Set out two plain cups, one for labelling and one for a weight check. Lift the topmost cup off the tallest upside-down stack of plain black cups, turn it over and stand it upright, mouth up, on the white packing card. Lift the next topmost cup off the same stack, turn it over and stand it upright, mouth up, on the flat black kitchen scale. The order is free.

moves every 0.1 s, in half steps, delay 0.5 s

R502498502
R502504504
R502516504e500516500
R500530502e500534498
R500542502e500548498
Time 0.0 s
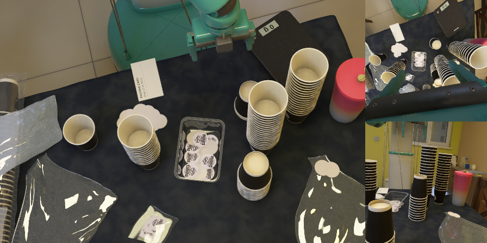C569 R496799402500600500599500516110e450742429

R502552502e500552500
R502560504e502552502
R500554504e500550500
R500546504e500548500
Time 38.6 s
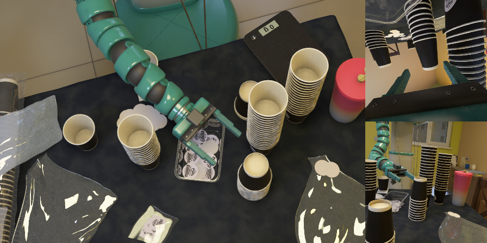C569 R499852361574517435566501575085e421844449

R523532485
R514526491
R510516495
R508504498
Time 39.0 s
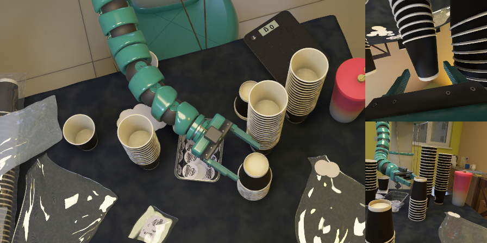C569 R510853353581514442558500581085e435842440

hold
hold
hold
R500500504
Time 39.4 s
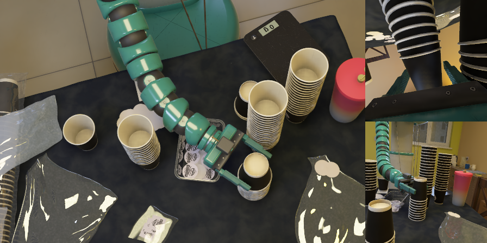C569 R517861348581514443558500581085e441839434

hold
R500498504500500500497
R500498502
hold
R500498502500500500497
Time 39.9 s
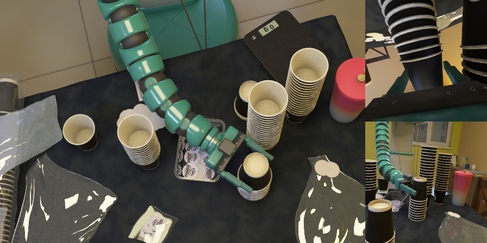C569 R518862348581514442558500581085e442838433

hold
R500498504500500500497
hold
R502498502500500500497
R502496502
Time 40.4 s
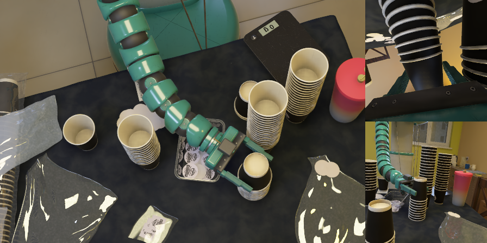C569 R518862348581514443558500581079e442838433

R502492502
R500486504
R500478504
R500472502
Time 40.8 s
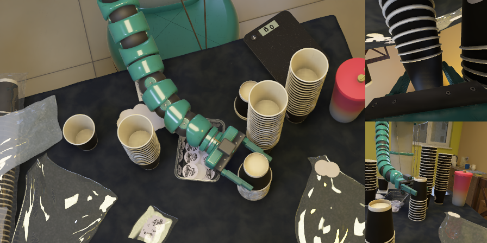C569 R518862348581514443558500581076e442838433

R502466502
R502472502
R502480504
R500486502
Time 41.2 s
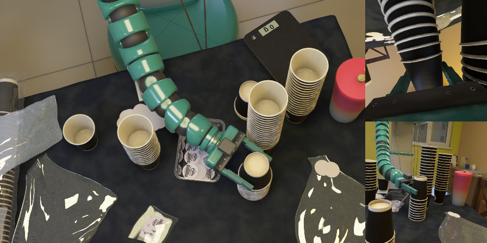C569 R518860348581514443558500581073e442838434

hold
hold
R500492502500500500497
R500486502
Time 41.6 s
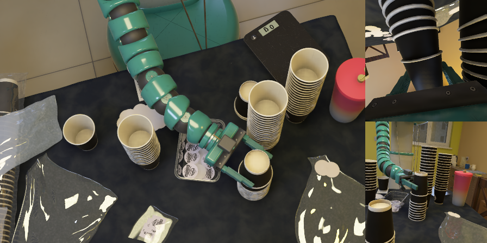C569 R518855348581514443558500581073e442838435

R502480502
R502478504
R502474504500500500497
R500472502
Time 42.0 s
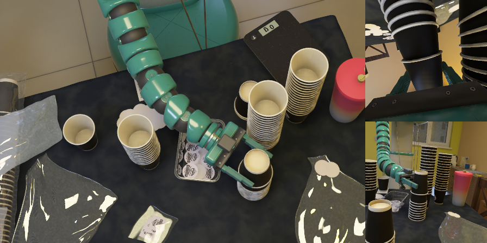C569 R518854348581514443558500581073e441838435

R500474502
R502478504
R500486502
R502490502
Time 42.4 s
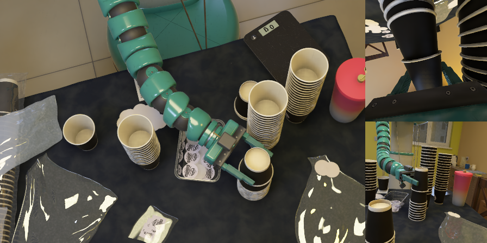C569 R518850348581514443558500582070e441837435

hold
hold
R500500504
hold
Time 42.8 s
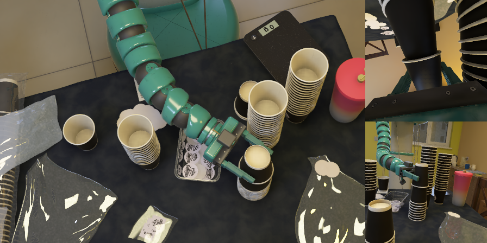C569 R518845348581514443558500581069e441835435

R500496502
R502480502
R500464504
R492450506496500504500
R479446509490502509500
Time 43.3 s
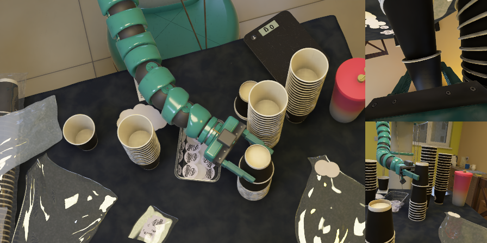C569 R518844348581514443558500581069e441835435

R455462519479504517500
R432482532469506526500
R423496551466506532500
R426498566462502534500
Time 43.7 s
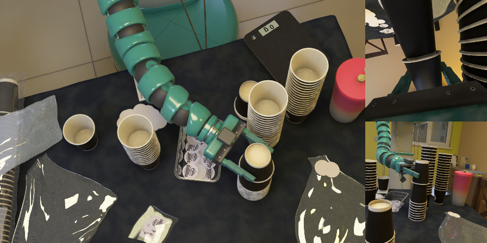C569 R518841348581514443558500581069e440834435

R437508582460498534500
R449516593458496537500
R472518596456494537500
R491520593454492537500
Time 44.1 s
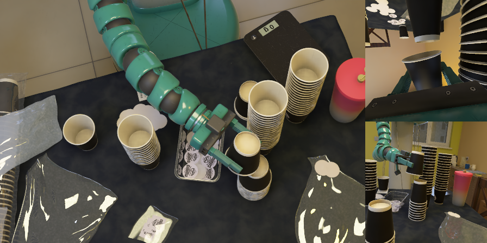C569 R508833352577517438559518578069e430833438

R507522586452492537500
R519518579452494539500
R526518575452496539500
R532512572450498537500
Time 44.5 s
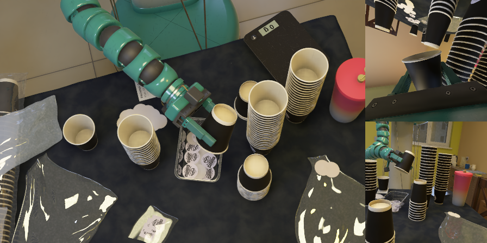C569 R495834366572518433552550569069e409834450

R538512568450502537500
R544510568452502537500
R550506567454502537500
R552508567454504539500
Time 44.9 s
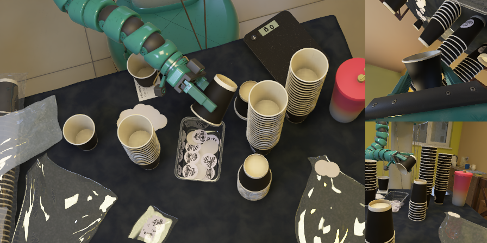C569 R495839387570515430527585545069e405842463

R554512567456504541500
R556514565456504543500
R558518563459506544500
R560524561459506544500
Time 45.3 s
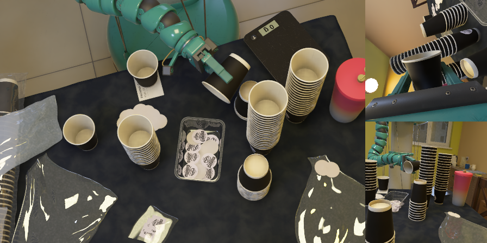C569 R503841402567508426501599511069e414851477

R560532559459506544500
R557540557461506544500
R557542553461506544500
R555546547461508544500
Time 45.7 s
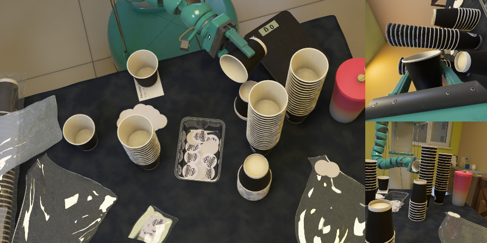C569 R512844414564503423475595482069e425857488

R555552545463508546500
R550554541463508544500
R546550537466506540500
R538546530474506534500
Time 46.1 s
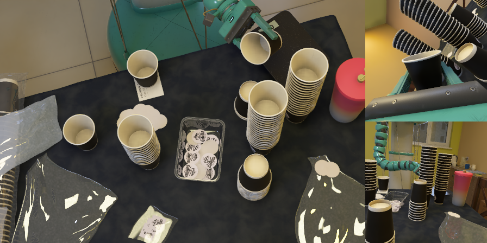C569 R527851428560499420442568455069e435860493

R527540522481504525500
R519532519487502519500
R513524513493502512500
R508518508496500508500
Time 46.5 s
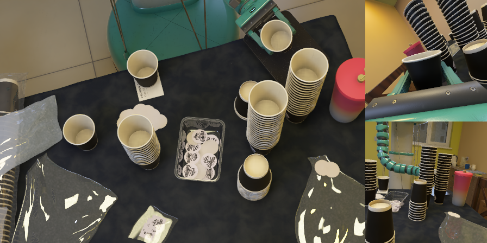C569 R537861436557495418424535445069e447862498

R504506504498500504500
hold
R500500502
hold
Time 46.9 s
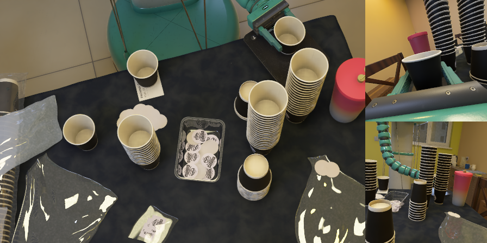C569 R545870442555491417417504444069e456863503

hold
hold
R500500500
hold
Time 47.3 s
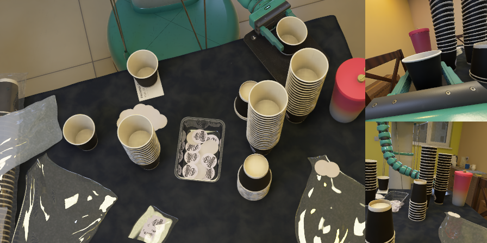C569 R546873443555492417417500445069e457863504

R500500500
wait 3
R500504502498500500500
R500508502
R500510500
R500508500
R502508502
R502508502
R500510502
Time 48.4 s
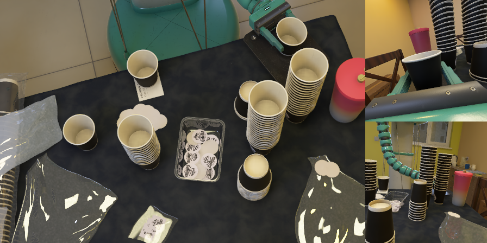C569 R546873443555491417417500445069e457863504

R500510502
R500510500
R500506500
hold
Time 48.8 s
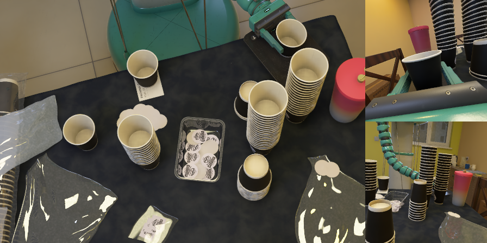C569 R546876443555491417417499445069e458864505

hold
hold
R500500500500500500531
hold
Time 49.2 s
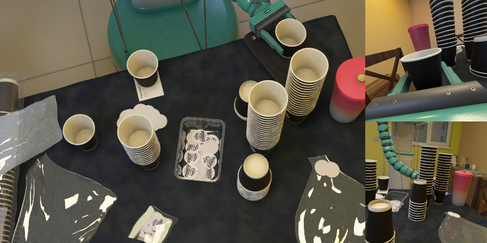C569 R546878443555491417417500445069e459864505

hold
hold
hold
hold
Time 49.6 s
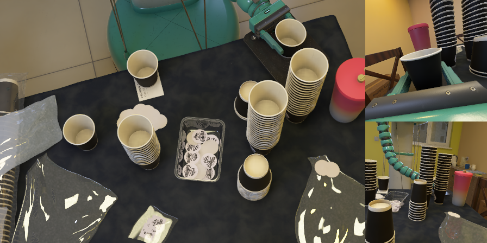C569 R546878443555491417417500445069e459864505

R494500506
R487498519
R478494535
R469488550
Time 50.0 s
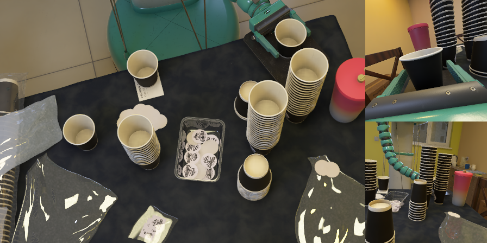C569 R546878443555491417417500444100e459864505

R463482558
R461476560
R465466554
R471462544
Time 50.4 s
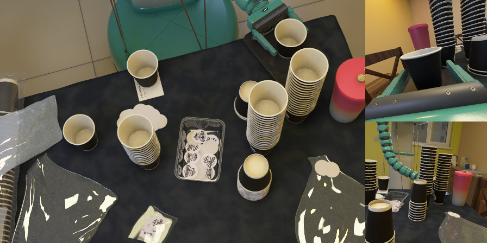C569 R544878445555491417417499444100e457865506

R482462531
R491470521
R497482512498500498500
R498492504
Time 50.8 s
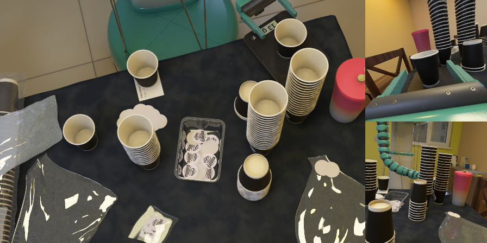C569 R536873457555492417417500444100e447867510

hold
R500500500
hold
hold
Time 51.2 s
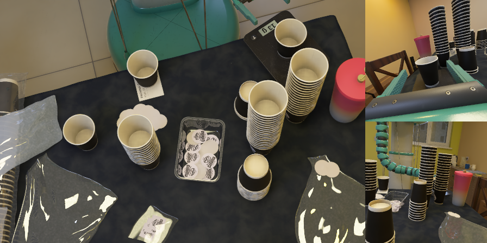C569 R532867463555491417417500444100e442867513

hold
hold
hold
hold
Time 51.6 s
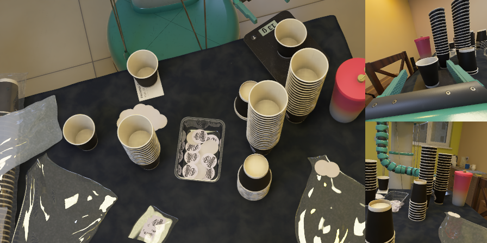C569 R532866463555491417417500444100e441867513

hold
hold
hold
hold
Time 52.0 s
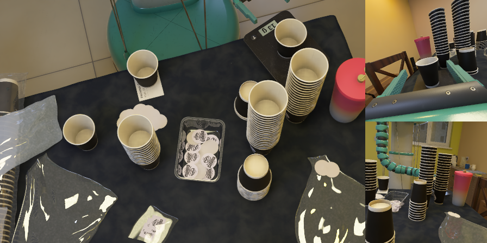C569 R532866463555491417417500445100e441867513

done
